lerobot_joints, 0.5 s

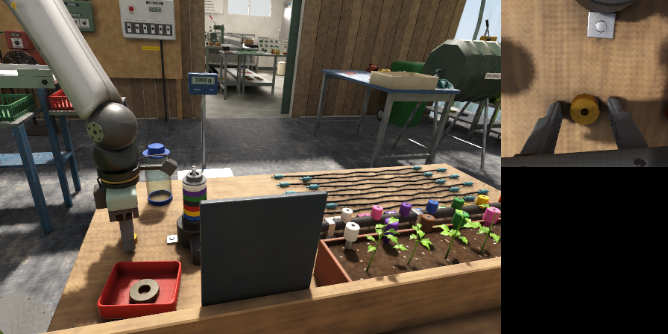R joints 18 52 -10 95 13 34 -44, 537 -235 18, 0 0 -100, 15 -99 0, 48. Torso joints 523. Camera 638 -741 397, 24 87 -42, 97 -24 6
{"j1.pos": 18.4, "j2.pos": 51.9, "j3.pos": -9.6, "j4.pos": 95.2, "j5.pos": 13.4, "j6.pos": 34.3, "j7.pos": -44.1, "grip.pos": 44, "t1.pos": 523.3}

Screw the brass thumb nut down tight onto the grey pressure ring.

{"j1.pos": 18.4, "j2.pos": 52.0, "j3.pos": -9.5, "j4.pos": 95.3, "j5.pos": 13.4, "j6.pos": 34.1, "j7.pos": -44.4, "grip.pos": 0, "t1.pos": 523.3}
